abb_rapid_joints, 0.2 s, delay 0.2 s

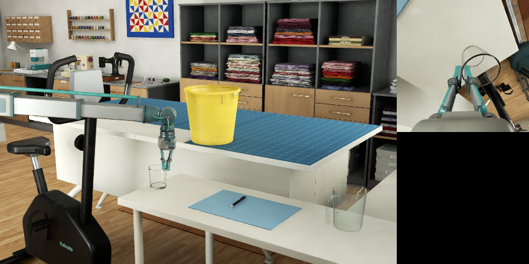R joints -36 85 257 248 -1 -89 72, 814 560 118, -4 -5 -100, -59 -81 7, 5. Torso joints 715. Base. Camera 2175 -989 747, -59 77 -22, 80 60 -1
MoveAbsJ [-36.5,85.3,256.7,248.3,-1.1,-88.9,72.5], vmax, fine, tool0;
g_MoveTo 5.0;
Set_torso [715.0];
Set_base [0.0,0.0,0.0];

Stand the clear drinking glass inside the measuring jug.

MoveAbsJ [-36.5,91.5,255.6,247.4,-1.2,-95.3,72.3], vmax, fine, tool0;
g_MoveTo 0.0;
